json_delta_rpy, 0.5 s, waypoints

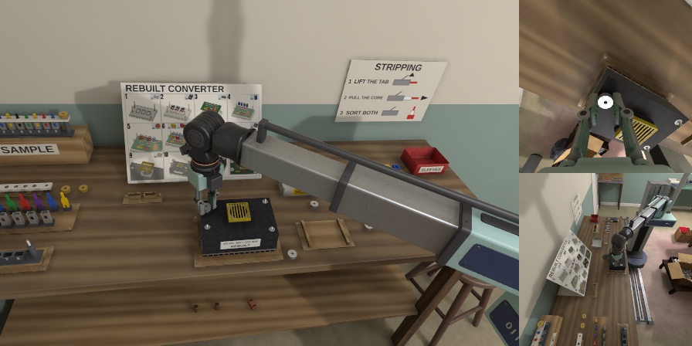R 723 -473 107, 0 0 -100, -85 -53 0, 23. Base. Camera 742 155 753, -18 -74 -64, -98 15 9

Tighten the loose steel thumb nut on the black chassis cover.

{"arm": {"position": {"x": -0.1, "y": -0.1, "z": 0.0}, "rotation": {"roll": 0.0, "pitch": 0.0, "yaw": -75.1}, "grip": 0.00}, "base": {"forward": 0.3, "left": 0.0, "turn_left": 0.0}}
